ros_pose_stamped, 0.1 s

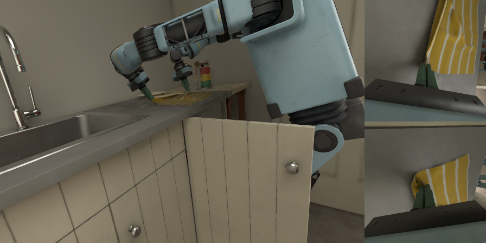R 531 -113 943, -29 3 -96, -95 -12 29, 2. L 588 146 945, -29 -40 -87, -95 7 29, 2. Base. Camera -97 839 1064, 57 -78 -26, -82 -56 -12
right_pose: {position: {x: 0.5309, y: -0.1133, z: 0.9429}, orientation: {x: 0.738, y: -0.658, z: -0.120, w: 0.089}}
right_gripper: {position: 0.0024}
left_pose: {position: {x: 0.5879, y: 0.1457, z: 0.9452}, orientation: {x: 0.679, y: -0.687, z: 0.042, w: 0.256}}
left_gripper: {position: 0.0020}
base: {forward: 0.0000, left: 0.0000, turn_left: 0.000}

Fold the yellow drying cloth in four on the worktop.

right_pose: {position: {x: 0.5472, y: -0.1148, z: 0.9403}, orientation: {x: 0.732, y: -0.666, z: -0.110, w: 0.087}}
right_gripper: {position: 0.0000}
left_pose: {position: {x: 0.6044, y: 0.1445, z: 0.9428}, orientation: {x: 0.679, y: -0.688, z: 0.048, w: 0.251}}
left_gripper: {position: 0.0036}
base: {forward: -0.0001, left: 0.0000, turn_left: 0.000}
